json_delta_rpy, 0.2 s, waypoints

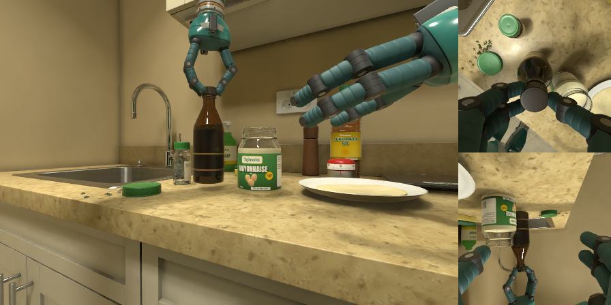R 460 58 128, 19 89 -40, -98 21 0, 102, tips 0 -60 145, 12 59 147, -12 59 147. L 567 297 216, -2 1 -100, 67 -74 -2, 21, tips 0 21 144, 12 -17 146, -12 -17 146. Camera 178 42 85, 88 47 -1, 47 -88 0

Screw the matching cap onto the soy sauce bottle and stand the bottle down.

{"right": {"position": {"x": -0.5, "y": -0.1, "z": 0.2}, "thumb": {"thumb_x": 0.0, "thumb_y": -0.2, "thumb_z": -0.5}, "index": {"index_x": 0.0, "index_y": 0.5, "index_z": -0.6}, "middle": {"middle_x": 0.0, "middle_y": -0.4, "middle_z": 0.1}}, "left": {"position": {"x": 0.5, "y": 1.3, "z": -13.0}, "rotation": {"roll": -0.1, "pitch": -0.3, "yaw": 0.5}, "grip": 0.05, "thumb": {"thumb_x": 0.0, "thumb_y": -25.5, "thumb_z": -12.0}, "index": {"index_x": 0.0, "index_y": 22.2, "index_z": -9.8}, "middle": {"middle_x": 0.0, "middle_y": 19.0, "middle_z": -8.2}}}
